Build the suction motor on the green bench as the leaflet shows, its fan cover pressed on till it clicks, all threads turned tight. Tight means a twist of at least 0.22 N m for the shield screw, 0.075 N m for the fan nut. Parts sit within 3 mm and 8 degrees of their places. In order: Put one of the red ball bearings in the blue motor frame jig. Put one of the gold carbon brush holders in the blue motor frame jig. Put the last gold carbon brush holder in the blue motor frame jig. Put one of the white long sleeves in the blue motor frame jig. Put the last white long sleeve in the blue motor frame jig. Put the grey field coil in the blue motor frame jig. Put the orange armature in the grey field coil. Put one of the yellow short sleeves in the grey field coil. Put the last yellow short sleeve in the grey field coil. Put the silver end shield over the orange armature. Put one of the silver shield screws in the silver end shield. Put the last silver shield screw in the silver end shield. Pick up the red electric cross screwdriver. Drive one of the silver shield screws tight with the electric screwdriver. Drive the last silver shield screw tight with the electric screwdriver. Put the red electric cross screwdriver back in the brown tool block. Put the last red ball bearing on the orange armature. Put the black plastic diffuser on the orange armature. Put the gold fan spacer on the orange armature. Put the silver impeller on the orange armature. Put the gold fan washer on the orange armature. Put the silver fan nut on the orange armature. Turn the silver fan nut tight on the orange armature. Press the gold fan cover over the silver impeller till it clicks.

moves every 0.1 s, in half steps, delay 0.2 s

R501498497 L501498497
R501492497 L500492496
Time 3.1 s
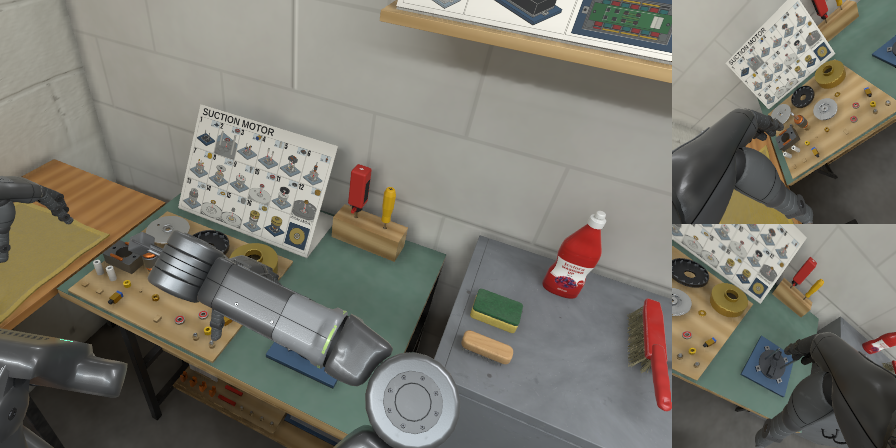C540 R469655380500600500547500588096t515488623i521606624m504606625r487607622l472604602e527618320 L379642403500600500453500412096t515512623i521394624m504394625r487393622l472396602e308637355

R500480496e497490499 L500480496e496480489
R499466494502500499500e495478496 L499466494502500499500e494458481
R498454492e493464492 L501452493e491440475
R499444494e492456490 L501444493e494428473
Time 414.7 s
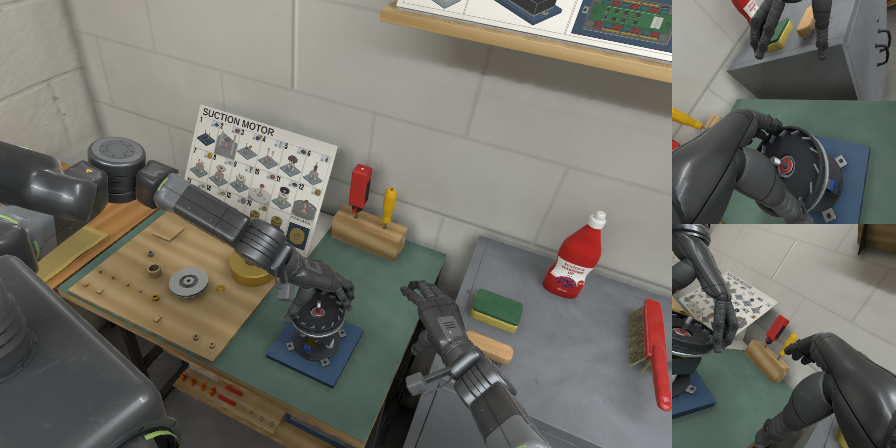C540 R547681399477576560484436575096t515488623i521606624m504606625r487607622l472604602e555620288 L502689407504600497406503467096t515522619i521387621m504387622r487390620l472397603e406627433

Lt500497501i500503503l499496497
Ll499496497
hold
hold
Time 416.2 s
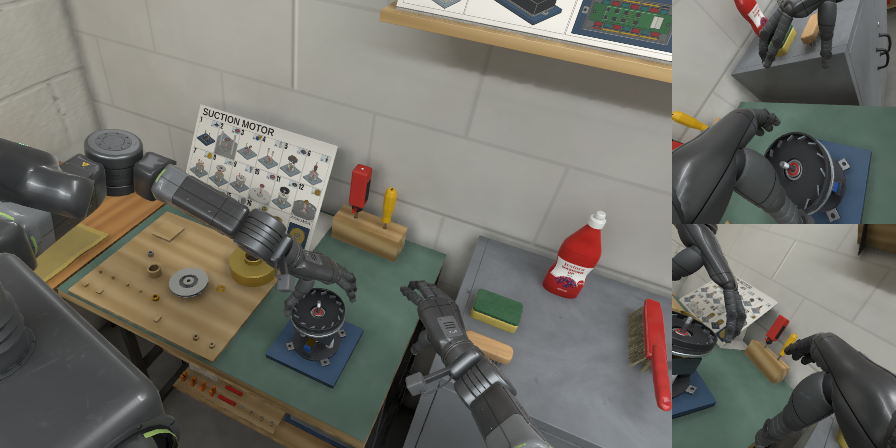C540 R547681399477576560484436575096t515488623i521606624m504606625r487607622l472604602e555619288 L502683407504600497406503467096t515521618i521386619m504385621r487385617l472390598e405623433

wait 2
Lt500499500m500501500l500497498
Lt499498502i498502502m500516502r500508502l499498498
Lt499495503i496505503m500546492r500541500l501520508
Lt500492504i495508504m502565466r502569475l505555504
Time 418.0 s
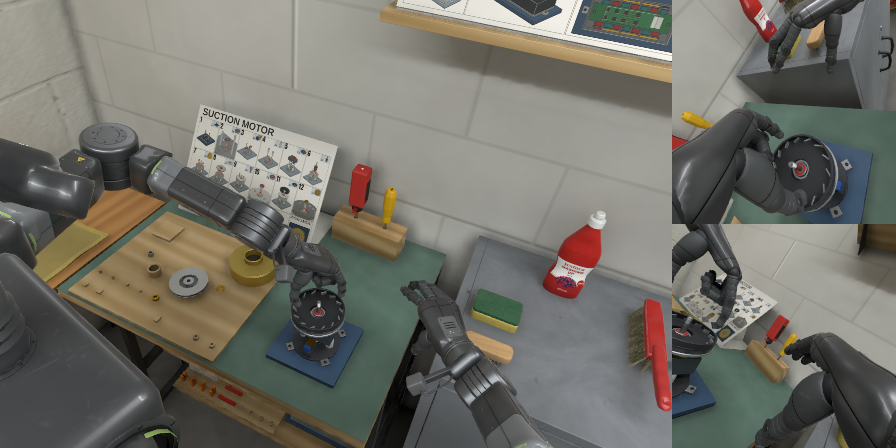C540 R547681399477576560484436575096t515488623i521606624m504606625r487607622l472604602e555619288 L500678408504600497407503464047t515494622i516408625m506457574r490460567l479461559e403620434

L398522527500466500500t501488495i501510490e427506508
L395524528501464502500i502510495
L393526529499462503500t501496499i501506499
L391526530499462503500i500505500
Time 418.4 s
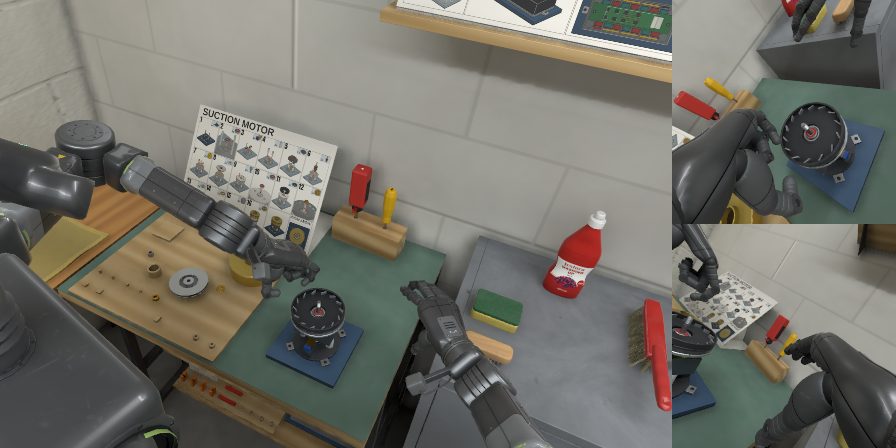C540 R547681399477576560484436575096t515488623i521606624m504606625r487607622l472604602e555619288 L484680413504600498415503447025t516480607i516424609m506457574r490460567l479461559e391621436

L390526529501462502500i500503500
L390524529501464502500e415508487
L392524528499464503500t499501500
L393524529499462503500t500498499i501504499m500500498r500500498l500500499
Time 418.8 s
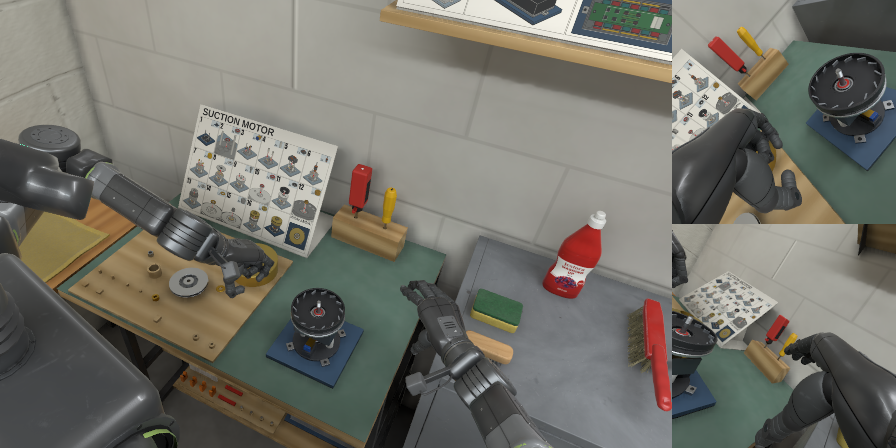C540 R547681399477576560484436575096t515488623i521606624m504606625r487607622l472604602e555619288 L463685419504600499432502427017t517476606i517431608m506457574r490460567l479461559e374625435

L393526529500462504500t500498500i500501500m501500500r500500499l500501500
L393526529500462504500i500501500
L395524528499464503500t500499501i500499501m500500501r500500501l500500501
L393524529501462502500i500499500e419494460
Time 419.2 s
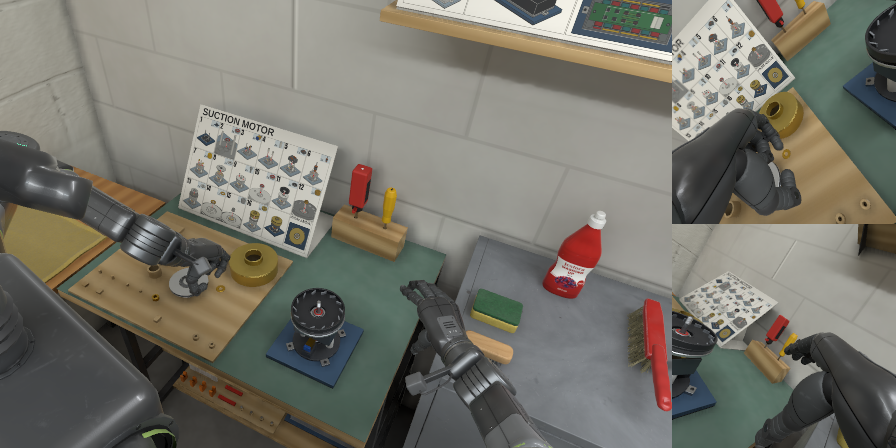C540 R547681399477576560484436575096t515488623i521606624m504606625r487607622l472604602e555619288 L442690425502600500453501412015t517475606i518434607m506457573r490460565l479461559e356626431

L395524528501464502500e426490456
L406522524499464503500
L422522520499466503500
L442528516501474502500
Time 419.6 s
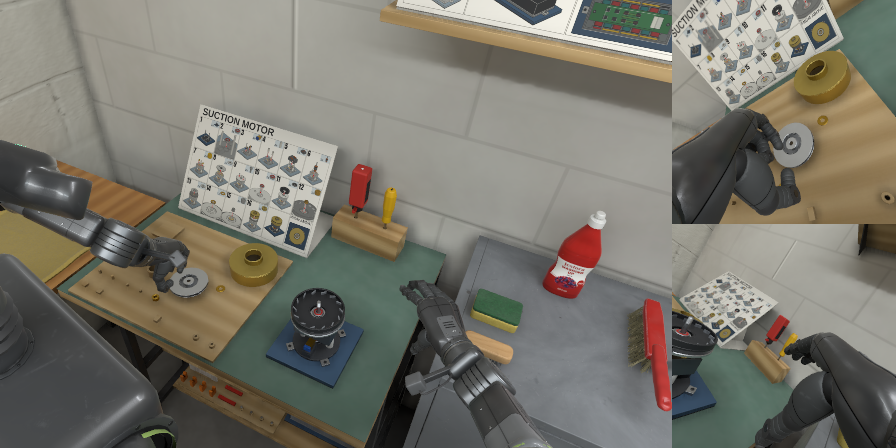C540 R547681399477576560484436575096t515488623i521606624m504606625r487607622l472604602e555619288 L420696431501600500477501403014t517474607i517432608m506457574r490460566l478461560e339626423

L457542513
L473546506
L486540503
L497524499500500500500
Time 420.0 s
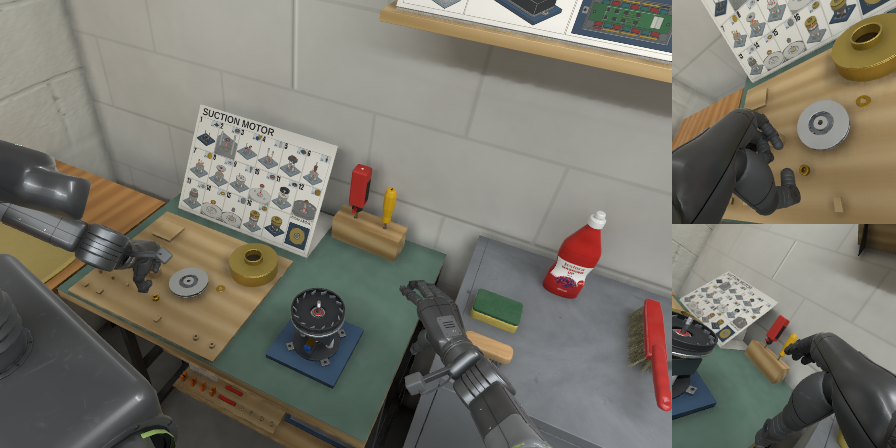C540 R547681399477576560484436575096t515488623i521606624m504606625r487607622l472604602e555619288 L408702434500600500495500400015t517474607i517432608m506457574r490460566l478461560e332626418

L500512500
hold
hold
hold
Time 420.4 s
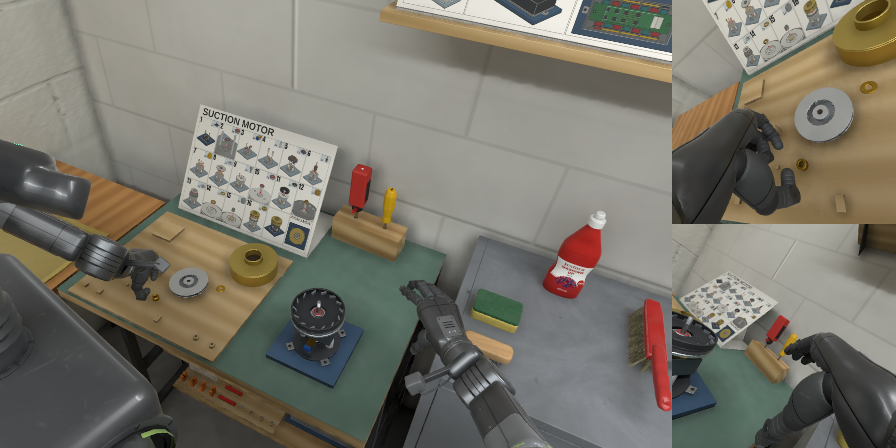C540 R547681399477576560484436575096t515488623i521606624m504606625r487607622l472604602e555619288 L406708435500600500495500400015t517474607i517432608m506457574r490460566l478461560e332627418

hold
hold
hold
L504498498
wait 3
L501508497
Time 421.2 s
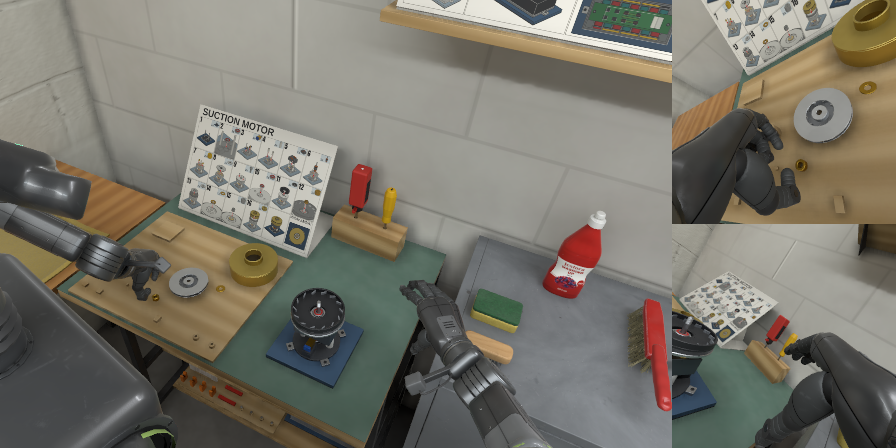C540 R547681399477576560484436575096t515488623i521606624m504606625r487607622l472604602e555619288 L406708434500600500495500400015t517474607i517432608m506457574r490460566l478461560e333628418

L503520496
L504534495
L503540496
L501536497
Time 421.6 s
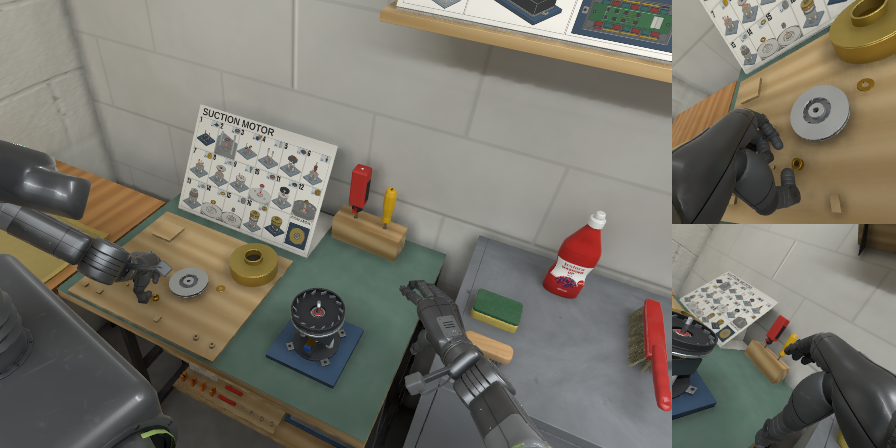C540 R547681399477576560484436575096t515488623i521606624m504606625r487607622l472604602e555619288 L406711434500600500495500400015t517474607i517432608m506457574r490460566l478461560e334628419

L500526500
L499514498
hold
hold
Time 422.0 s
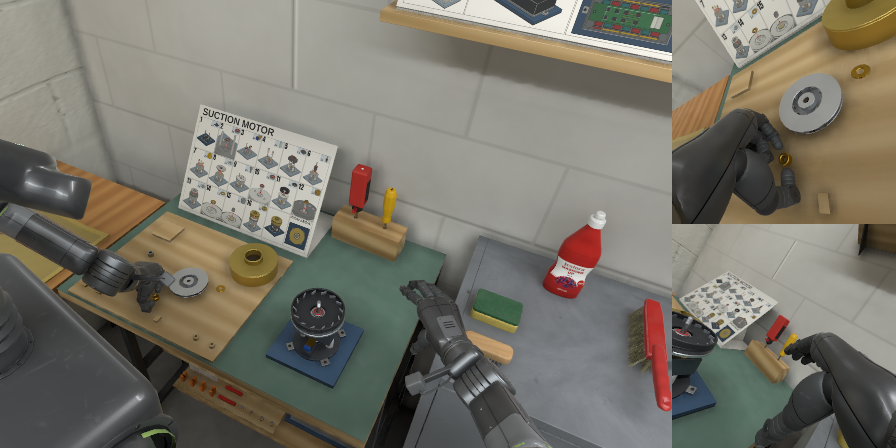C540 R547681399477576560484436575096t515488623i521606624m504606625r487607622l472604602e555619288 L407718434500600500495500400015t517474607i517432607m506457574r490460566l478461560e336632420

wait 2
Lt500495500i500504501
hold
Li500504501
Li501505500
Li501505500
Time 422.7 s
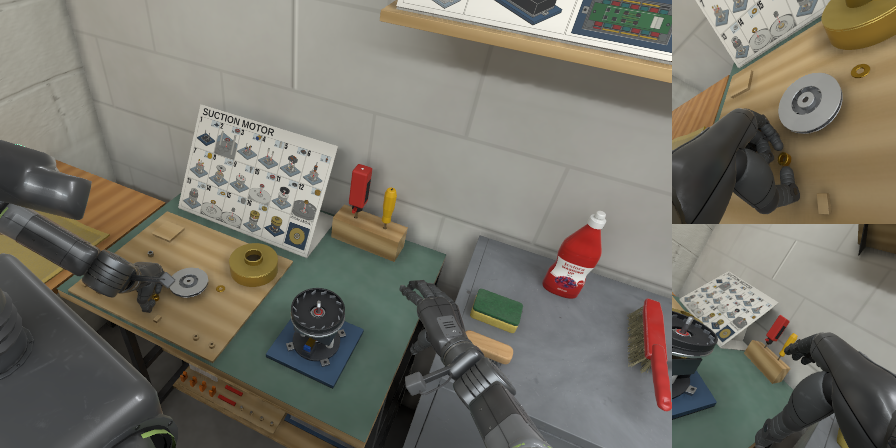C540 R547681399477576560484436575096t515488623i521606624m504606625r487607622l472604602e555619288 L407718434500600500495500400010t517471607i517435608m506457574r490460566l478461560e337632420

Lt501499500i501505500
Lt500498500i500504500
Li499500500
Lt500499499i500501499m500500499r500500499l501500499
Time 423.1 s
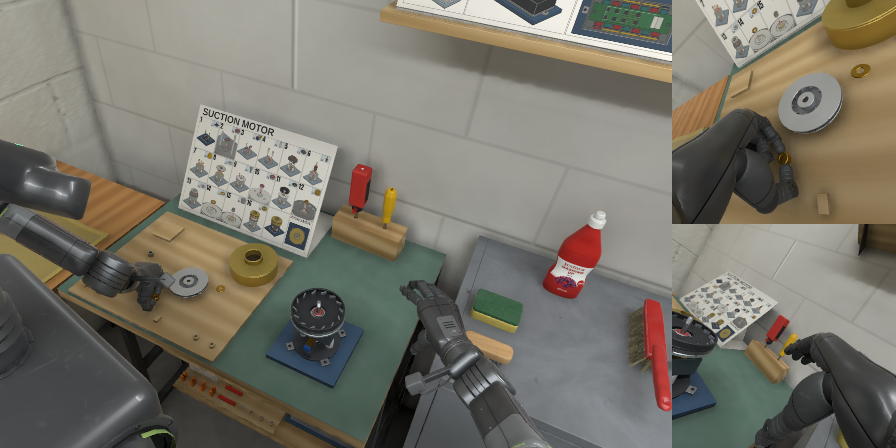C540 R547681399477576560484436575096t515488623i521606624m504606625r487607622l472604602e555619288 L407718434500600500495500400005t517468606i519440607m506457574r490460566l478461560e337632420

Lt501498498i501503498m500500497r500500497l501500497
L500500500
Lt500497499i500504499m500500497r500500497l501500497
Lm500500497r500500497l501500497
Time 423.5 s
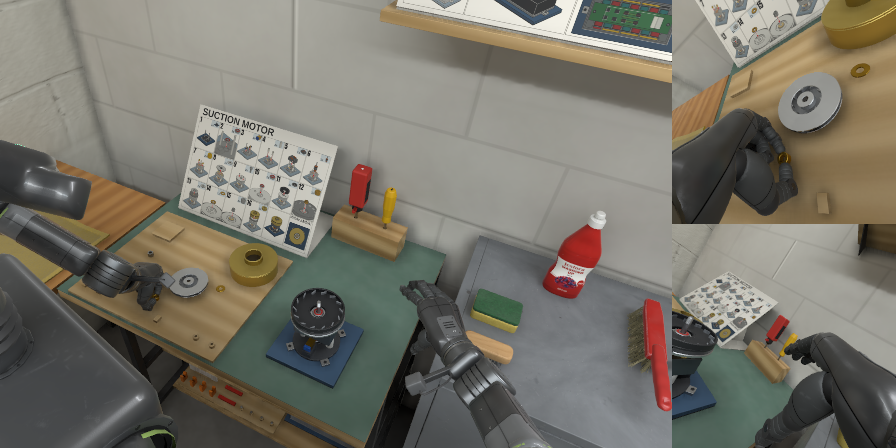C540 R547681399477576560484436575096t515488623i521606624m504606625r487607622l472604602e555619288 L407718434500600500495500400004t518467606i519441607m506457572r490460564l479461558e337632420

Lm500500497
Lm500500497r500500497l500500498
L499498498m500500497r500499497l500499498
L499486498
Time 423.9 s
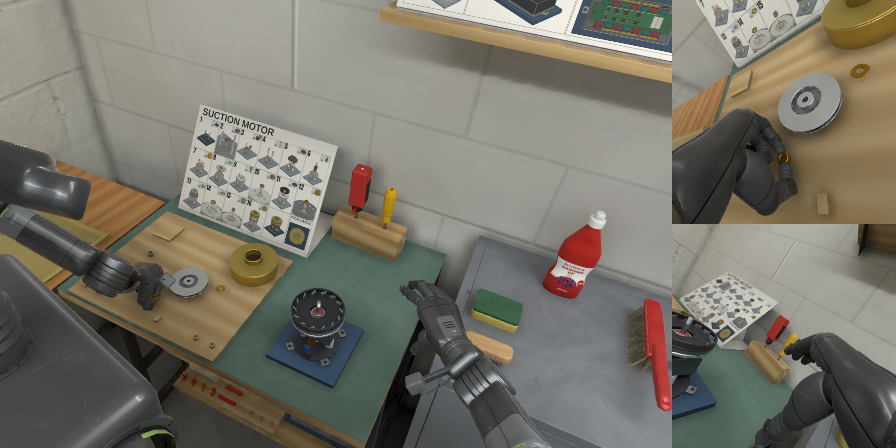C540 R547681399477576560484436575096t515488623i521606624m504606625r487607622l472604602e555619288 L407718434500600500495500400003t517467606i518441607m506457569r490460561l479461555e337632420

L502472499m500499498
L514462497500504500500m500499498r500499499l500499499e499484503
L530458493500510500500e508486510
L556460485500520500500e528492521
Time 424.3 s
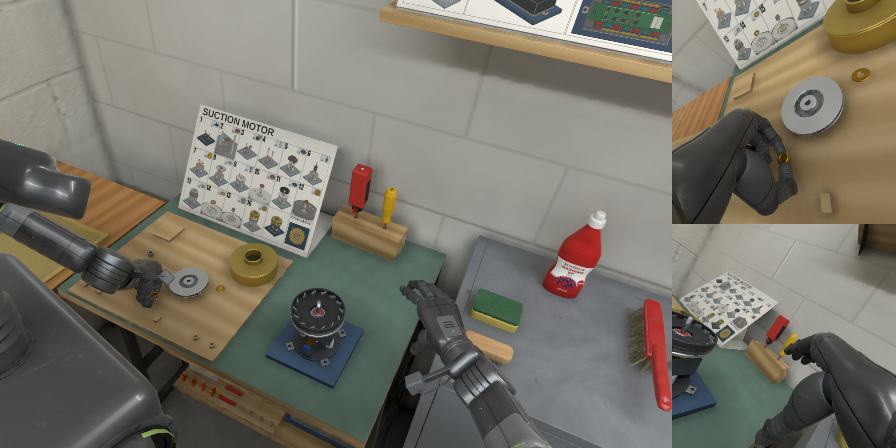C540 R547681399477576560484436575096t515488623i521606624m504606625r487607622l472604602e555619288 L407715434500600500495500400003t517467606i518441607m506456566r490460559l479460553e336631420

L578462480500528500500r500499499
L597462474500536500500
L605460472500538500500
L610458471500538500500
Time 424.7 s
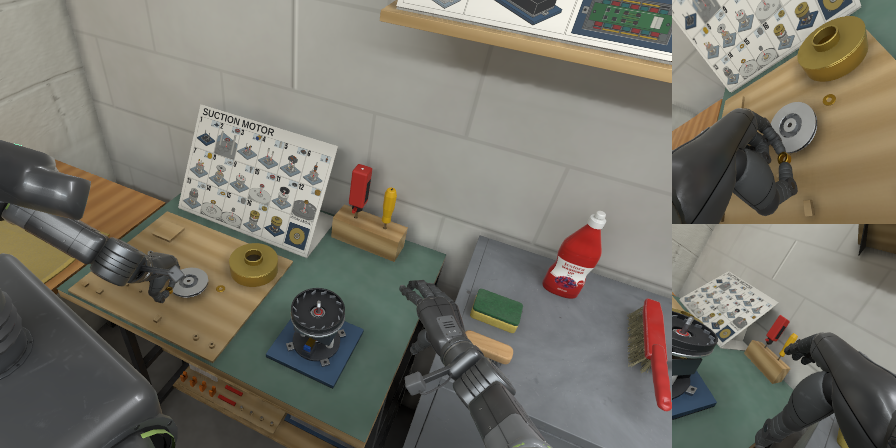C540 R547681399477576560484436575096t515488623i521606624m504606625r487607622l472604602e555619288 L419707431500600500480500402004t517467606i518441607m506456564r490458558l478459552e341629423

L612458470500540500500e588492536
L610458471500540500500e588486531
L610458471499540498500e587482525
L610458471499540498500e584482520
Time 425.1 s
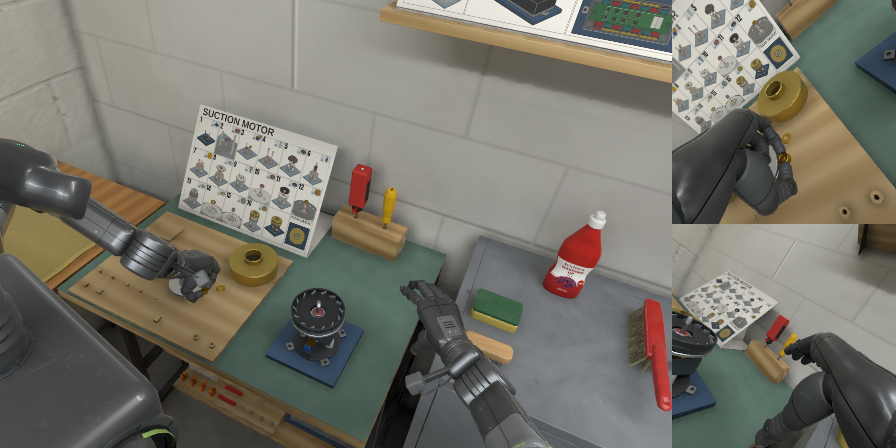C540 R547681399477576560484436575096t515488623i521606624m504606625r487607622l472604602e555619288 L441699425500600500454500411004t517467606i518441607m506456564r490458557l478459552e357630431

L609458470499540498500e590478514
L609456470502540499500
L607458471502538499500
L609458470499540498500
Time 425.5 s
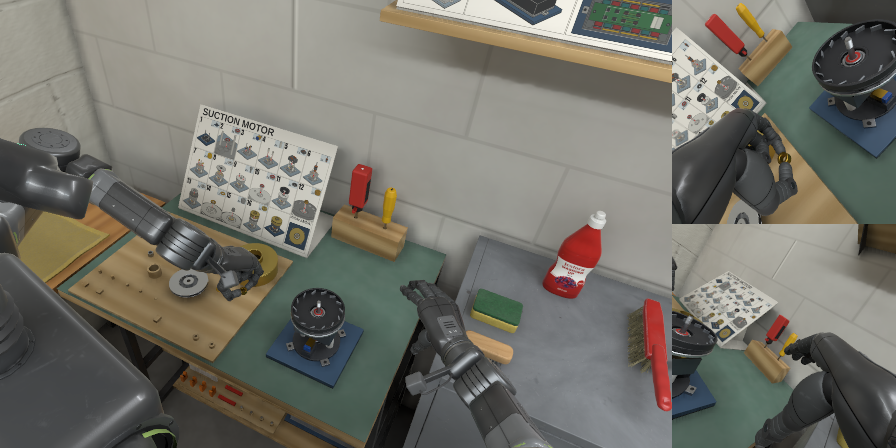C540 R547681399477576560484436575096t515488623i521606624m504606625r487607622l472604602e555619288 L464691419500600500431499428004t517467606i518441607m506456564r490458557l478459552e375626435

L607458471499540498500e582474496
L604458473499538498500e578472491
L596462475501534497500e577476487
L577474478501528497500
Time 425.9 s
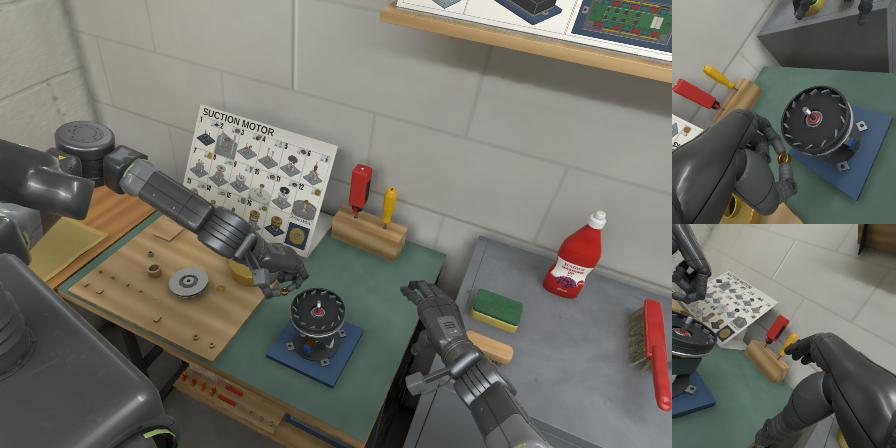C540 R547681399477576560484436575096t515488623i521606624m504606625r487607622l472604602e555619288 L486683414499600500414499449004t517467606i518441607m506456564r490458557l478459552e392621436

L553490484499522498500
L528506493499512498500
L508520498
L497520499
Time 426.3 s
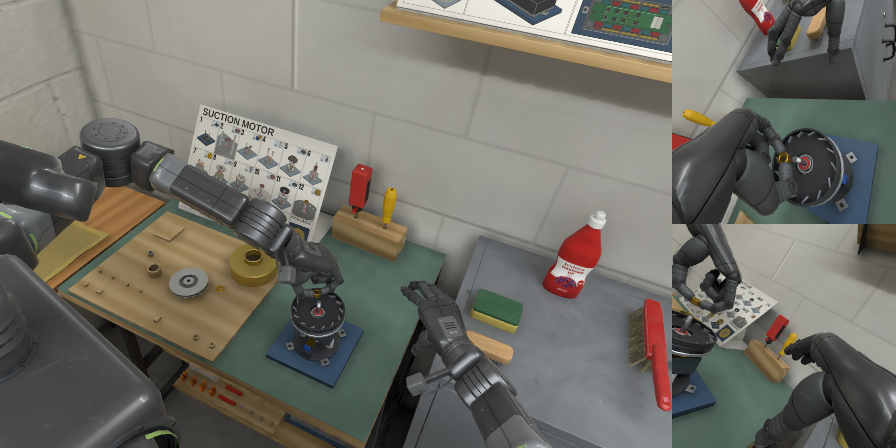C540 R547681399477576560484436575096t515488623i521606624m504606625r487607622l472604602e555620288 L501679410500600500406500466004t517467606i518441607m506456564r490458557l478459552e405618433

hold
hold
hold
hold
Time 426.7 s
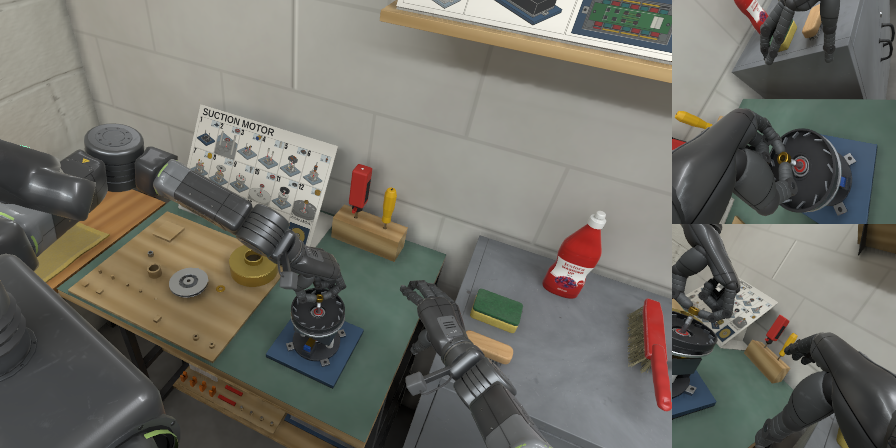C540 R547681399477576560484436575096t515488623i521606624m504606625r487607622l472604602e555619288 L502682409500600500406500467004t517467606i518441607m506456564r490458557l478459552e406620433

hold
hold
L496498500
L494498501
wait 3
L500500500498500496500
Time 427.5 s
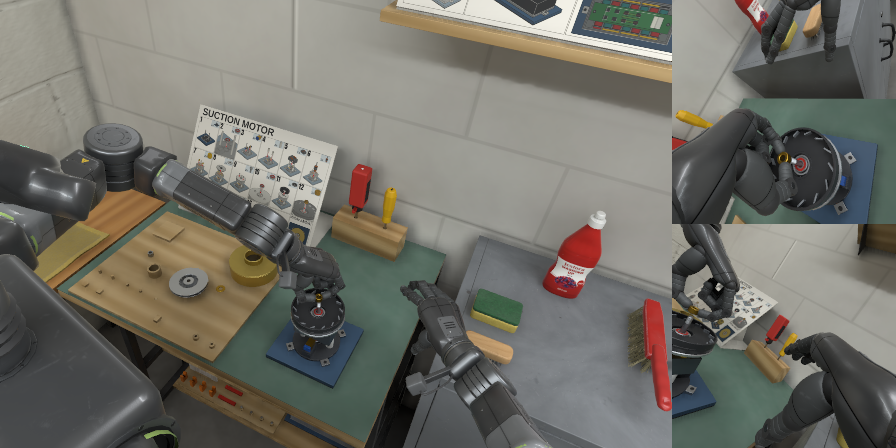C540 R547681399477576560484436575096t515488623i521606624m504606625r487607622l472604602e555619288 L501682410500600500406500466004t517467606i518441607m506456564r490458557l478459552e406620433

L500500500496500493500
L498500501494500494500
L497500499
hold
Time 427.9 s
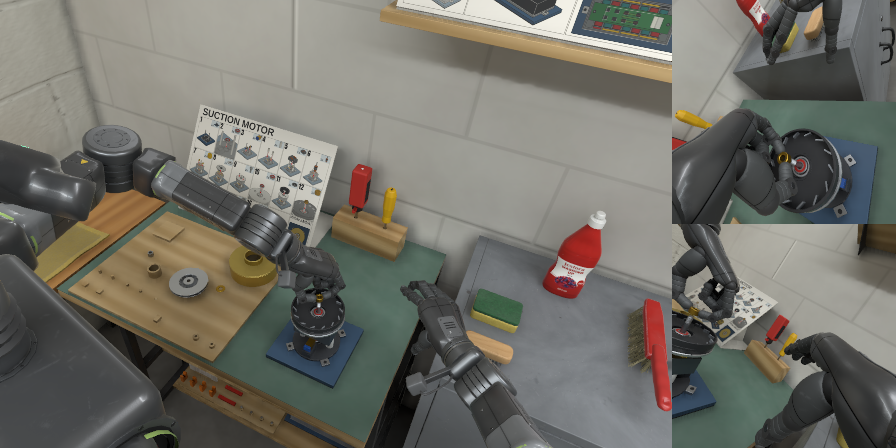C540 R547681399477576560484436575096t515488623i521606624m504606625r487607622l472604602e555619288 L502683410503600498406502466004t517467606i518441607m506456564r490458557l478459552e405621433

hold
Lt500499500i501505498
hold
hold
L497502499502500499500
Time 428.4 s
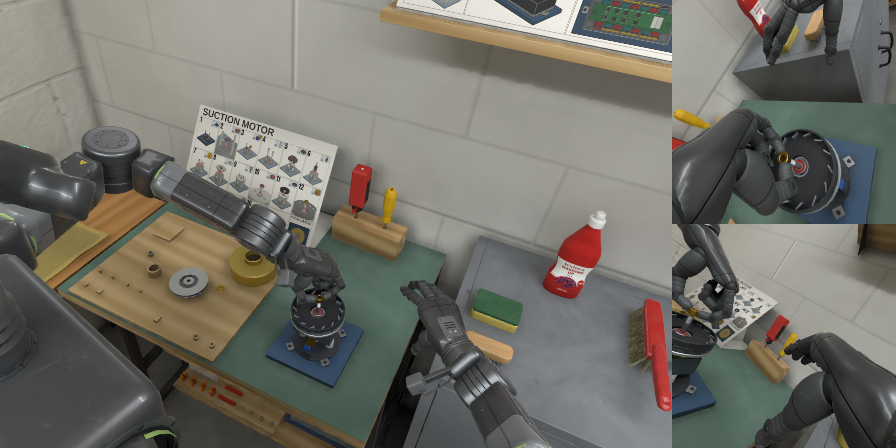C540 R547681399477576560484436575096t515488623i521606624m504606625r487607622l472604602e555619288 L502683410503600497406502466004t517467606i518441608m506456564r490458557l478459552e404622434

L497506499
L497510499502500499500
L497508499
L497504499
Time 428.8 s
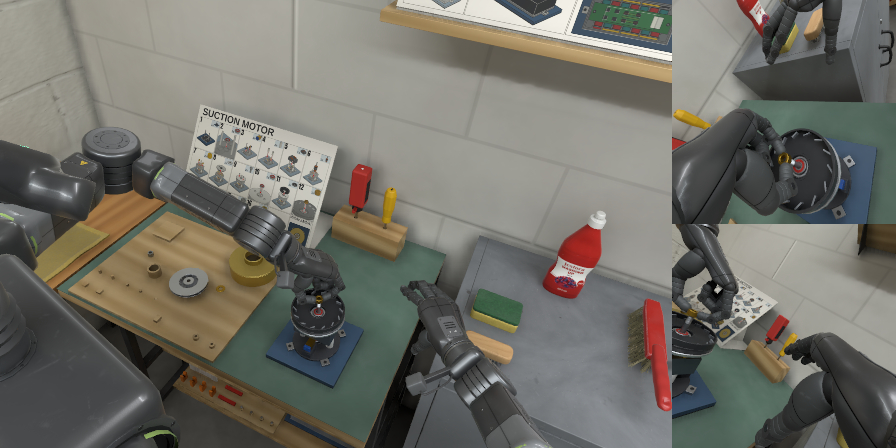C540 R547681399477576560484436575096t515488623i521606624m504606625r487607622l472604602e555619288 L502684410503600498406503467004t517467607i518441608m506456564r490458557l478459552e404622433

L497500499
hold
hold
hold
L497510499
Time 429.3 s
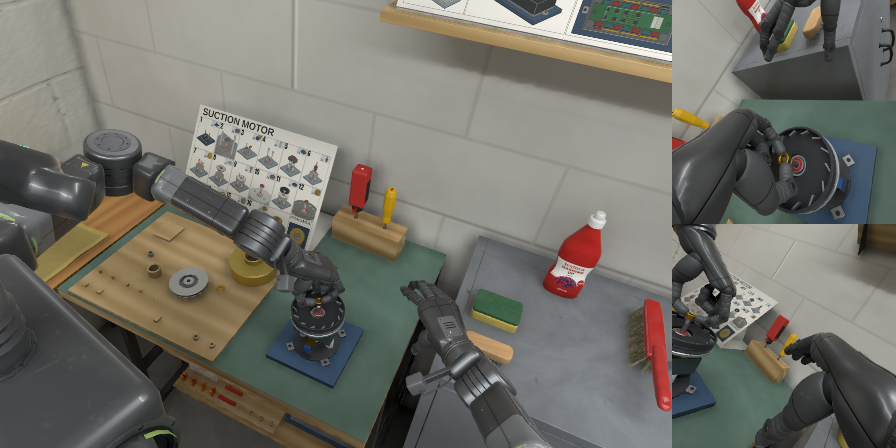C540 R547681399477576560484436575096t515488623i521606624m504606625r487607622l472604602e555619288 L502685410504600498406503466004t517467607i518441608m506456564r490458557l478459552e405623433

L498522501498500501500
L498528501497500504500
L498524501t500498499i501504498
L497516499
L497506499e504498498
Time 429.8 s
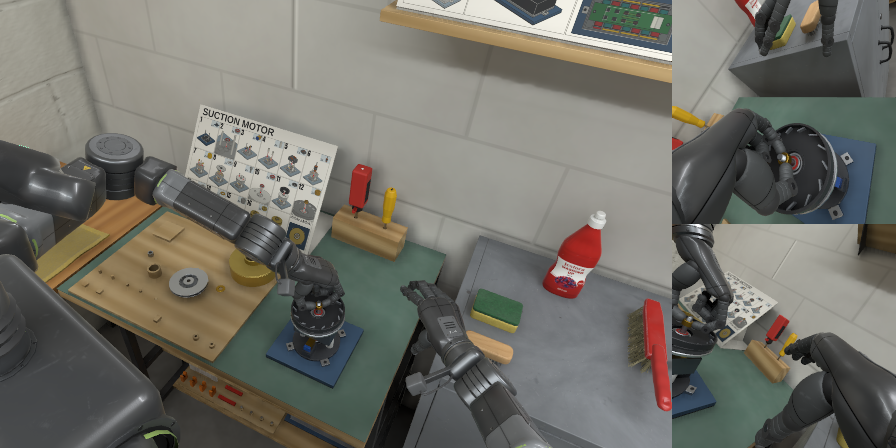C540 R547681399477576560484436575096t515488623i521606624m504606625r487607622l472604602e555619288 L502689410503600497406501466004t517467607i518442608m506456564r490458557l478459552e405626433

hold
hold
hold
Lt500499499i500502499
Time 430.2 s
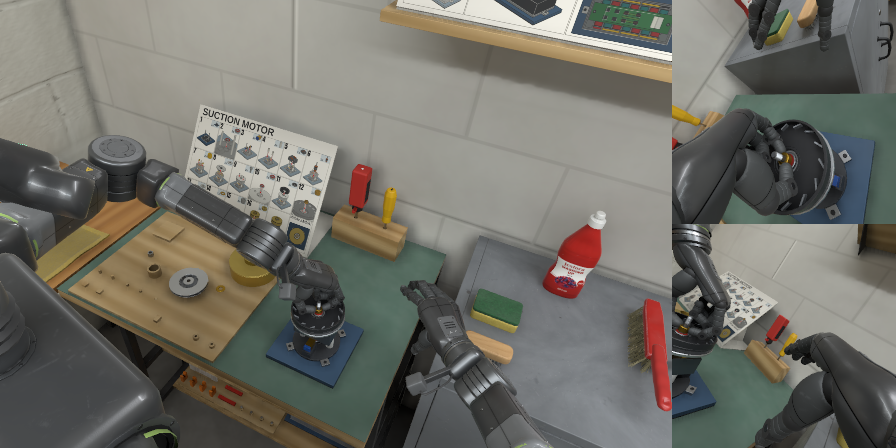C540 R547681399477576560484436575096t515488623i521606624m504606625r487607622l472604602e554619288 L502691410502600497406501466004t517467607i519441608m506456564r490458557l478459552e406626433

Lt500501500i500501500
Li500499500
Lt500502500i500498500
Lt500502500i500497500
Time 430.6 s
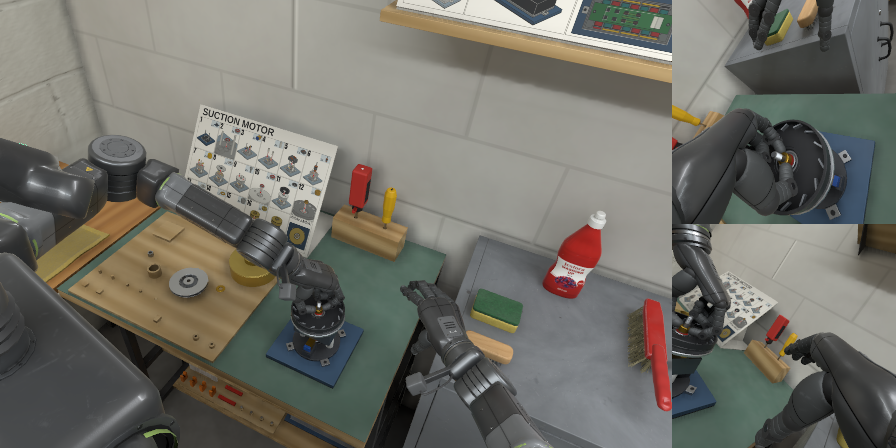C540 R547681399477576560484436575096t515488623i521606624m504606625r487607622l472604602e555619288 L502691410502600497406501466004t517468607i519441608m506456564r490458557l478459552e406626433

Lt500503500i500497500
Li500496500m500500502r500500501l500500501
Lt500501500i499497500m500501505r500502503l500500503
Lm500501507r500501506
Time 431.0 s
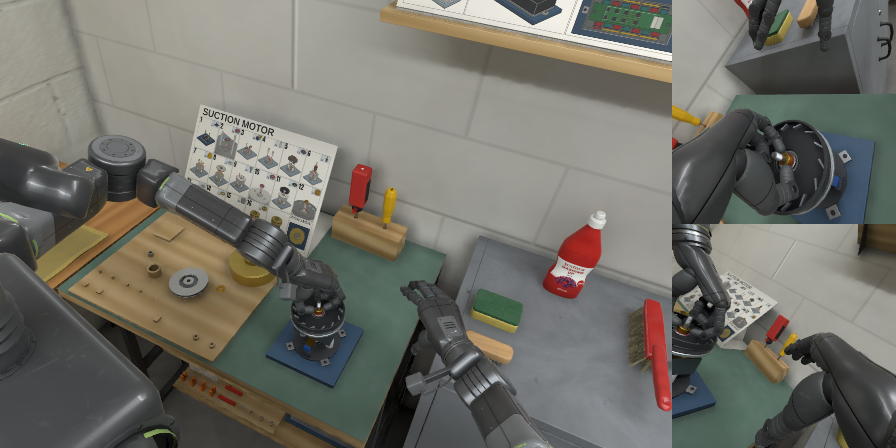C540 R547681399477576560484436575096t515488623i521606624m504606625r487607622l472604602e554619288 L502691410502600497406501466008t517470607i519438608m506456564r490458557l478459552e406626433

Lm500500506r500501505l501502505
Lm500500504r500500504l501502503
Lm500500503l500501503
Lr500500502l500500502
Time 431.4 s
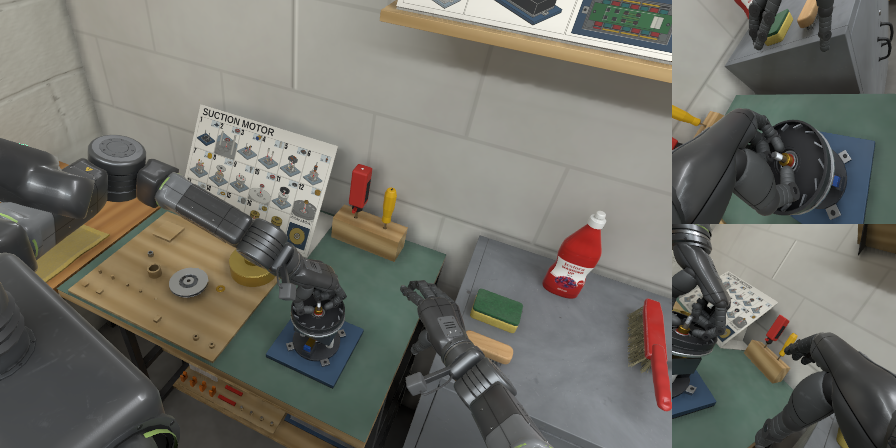C540 R547681399477576560484436575096t515488623i521606624m504606625r487607622l472604602e554619288 L502691410502600497406501466010t517471607i518435608m506457571r490460563l478459556e406626433

L497496499
L497486499
L494470501
L475456509
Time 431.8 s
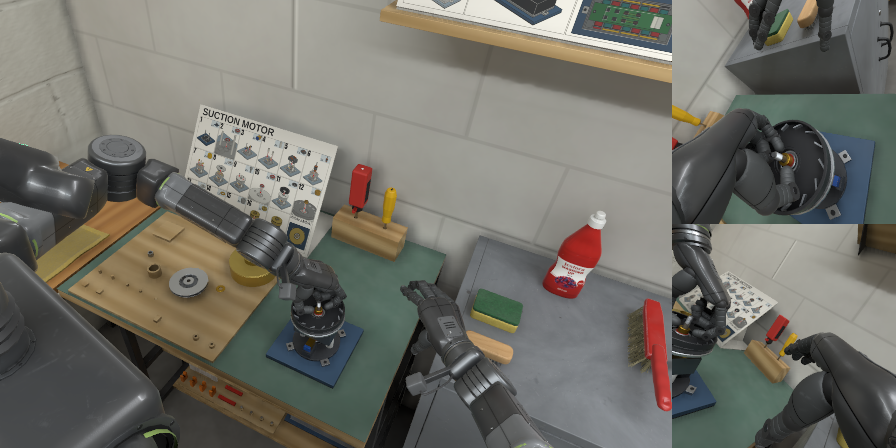C540 R547681399477576560484436575096t515488623i521606624m504606625r487607622l472604602e554619288 L502691410502600497406501466011t517471607i518435608m506457574r490460566l479461559e406626433

L450450521
L421472535
L403500544501500502500e400492514
L394520547e395498508
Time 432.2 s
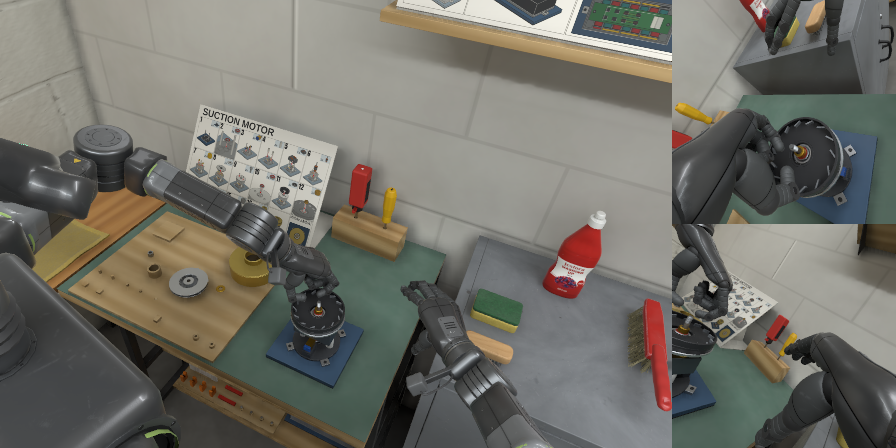C540 R547681399477576560484436575096t515488623i521606624m504606625r487607622l472604602e555619288 L496683412502600497406501466010t517471607i518435608m506457574r490460566l479461559e400622434

L394522547e393502500
L394524547e390506492
L392522548501500502500e387502485
L392522548e392498478
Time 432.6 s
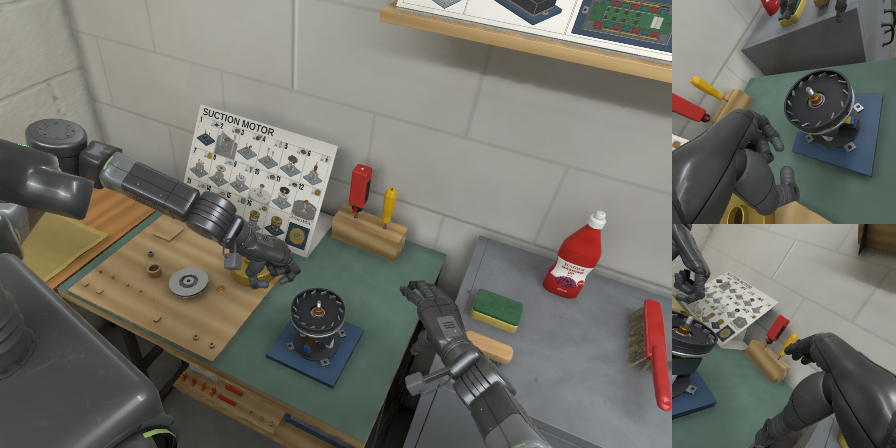C540 R547681399477576560484436575096t515488623i521606624m504606625r487607622l472604602e555619288 L475687422502600498406501466010t517471607i518435608m506457574r490460566l479461559e379621436

L394522547e392498470
L392522548501500502500e396496464
L392524548
L394522547503500501500
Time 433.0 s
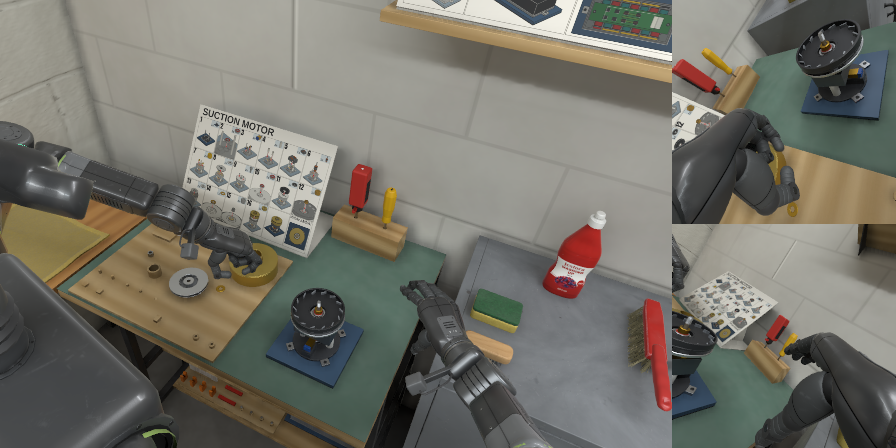C540 R547681399477576560484436575096t515488623i521606624m504606625r487607622l472604602e555619288 L454691432501600498406501466010t517471607i518435608m506457574r490460566l479461559e357621432

L395522546
L402522542
L414522538
L446526525
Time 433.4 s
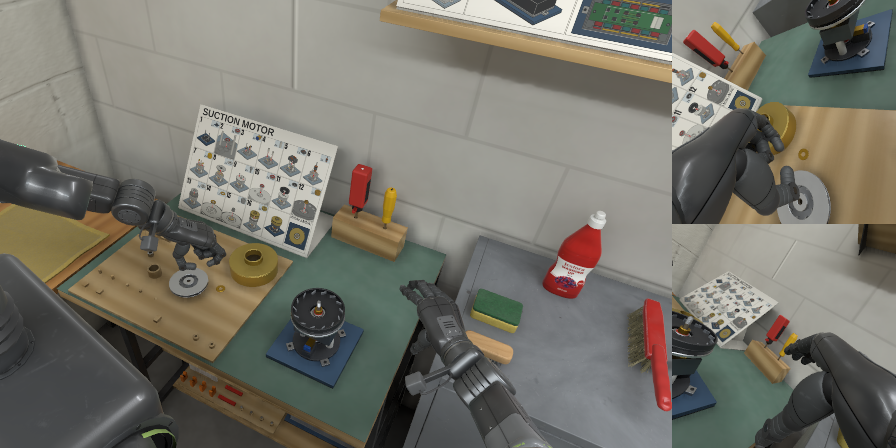C540 R547681399477576560484436575096t515488623i521606624m504606625r487607622l472604602e555619288 L432696441501600500406501466010t517471607i518435608m506457574r490460566l479461559e338622423

L478528510
L497520499
L502506499501500502500
hold
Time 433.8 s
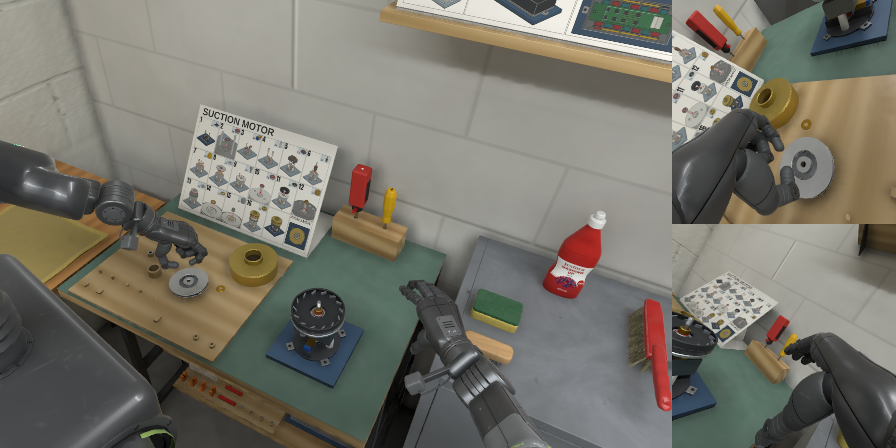C540 R546681399477576560484436575096t515488623i521606624m504606625r487607622l472604602e555619288 L423702446501600499406500466010t517471607i518435608m506457574r490460566l479461559e331622417

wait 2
L499498498
hold
L501498497
hold
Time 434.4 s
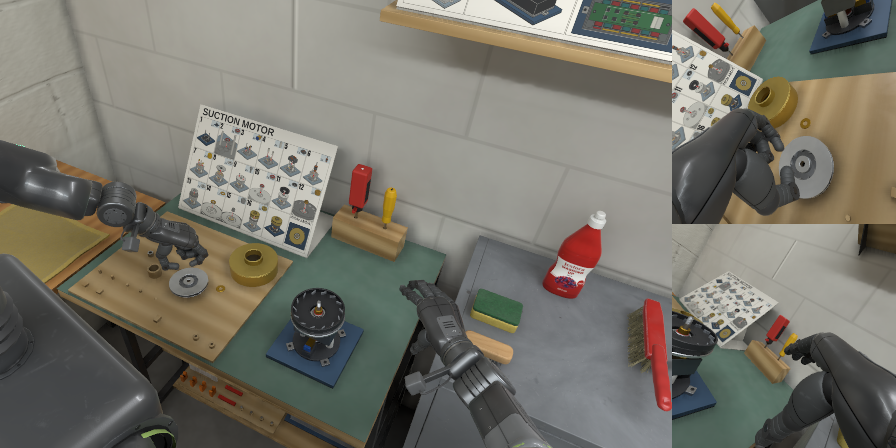C540 R547681399477576560484436575096t515488623i521606624m504606625r487607622l472604602e555619288 L423702446500600500406500466010t517471607i518435608m506457574r490460566l479461559e332622418

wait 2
Lt500500501i500499502m500500501
Lt501506509i499491511m499499512
Lt501520517i500477517m498487534
Lt501531516i503466513m499458547
Lt498533507i507470504m500445538
